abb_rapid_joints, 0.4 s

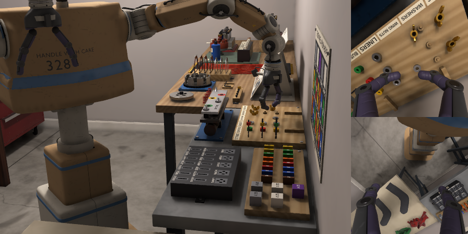R joints 157 19 -112 115 -62 56 99, 278 -152 1175, 0 0 -100, 0 100 0, 126, tips 0 -74 146, 0 74 147. L joints 114 33 125 72 48 32 81, 312 644 903, -1 -1 -100, -21 98 0, 34, tips 0 25 130, 0 -25 131. Torso joints 511. Base. Camera 1426 -536 1403, -79 53 -31, 57 82 -3
T_ROB_R: MoveAbsJ [157.0,18.9,-112.3,115.4,-61.7,56.1,98.5], vmax, fine, tool0;
T_ROB_R: g_MoveTo 126.1;
T_ROB_R: Set_thumb [0.0,-74.4,146.1];
T_ROB_R: Set_index [0.0,73.7,146.7];
T_ROB_L: MoveAbsJ [113.9,33.1,125.1,72.1,48.1,32.4,81.1], vmax, fine, tool0;
T_ROB_L: g_MoveTo 33.8;
T_ROB_L: Set_thumb [0.0,25.0,130.4];
T_ROB_L: Set_index [0.0,-25.3,131.2];
Set_torso [511.1];
Set_base [0.0,0.0,0.0];

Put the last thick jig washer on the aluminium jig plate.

T_ROB_R: MoveAbsJ [157.0,19.0,-112.4,115.4,-61.8,56.1,98.3], vmax, fine, tool0;
T_ROB_R: Set_index [0.0,73.6,146.8];
T_ROB_L: MoveAbsJ [109.0,38.5,130.0,62.7,46.7,34.1,82.6], vmax, fine, tool0;
T_ROB_L: Set_thumb [0.0,24.9,130.4];
T_ROB_L: Set_index [0.0,-25.5,131.1];
Set_base [0.0,0.1,0.0];
